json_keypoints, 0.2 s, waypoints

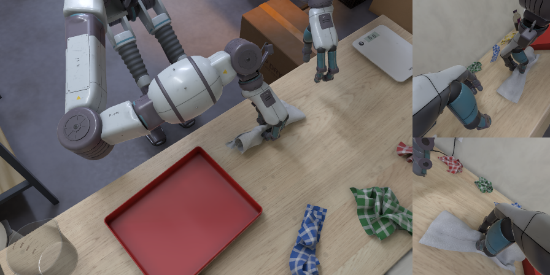R 720 -1 887, 0 0 -100, 100 3 0, 5, tips 21 43 153, 30 70 154, 6 67 154. L 671 206 976, 13 -5 -99, -93 33 -14, 70, tips 21 -13 153, 30 -103 154, 5 -104 154. Base. Camera 1069 -467 1790, -41 29 -87, 58 82 0
{"right": {"points": [720.5, -1.1, 1006.8, 707.7, -1.0, 886.9, 732.3, -0.1, 886.8], "thumb": [21.2, 43.3, 152.8], "index": [30.5, 69.6, 154.1], "middle": [5.7, 66.9, 154.1]}, "left": {"points": [655.2, 211.2, 1094.5, 629.3, 220.5, 969.3, 713.5, 190.7, 982.1], "thumb": [21.2, -12.7, 153.0], "index": [29.8, -103.1, 154.3], "middle": [5.3, -103.6, 154.4]}, "base": [0.0, 0.0, 0.000]}

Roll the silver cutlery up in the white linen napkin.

{"right": {"points": [720.5, -1.1, 1014.8, 710.0, -0.9, 894.9, 730.0, -0.2, 894.8], "thumb": [23.2, 59.7, 147.8], "index": [29.8, 59.4, 150.4], "middle": [6.0, 62.5, 152.1]}, "left": {"points": [655.1, 211.3, 1094.5, 629.0, 220.6, 969.3, 713.4, 190.7, 982.2], "thumb": [21.3, -12.5, 153.0], "index": [29.8, -103.3, 154.3], "middle": [5.3, -103.8, 154.4]}}
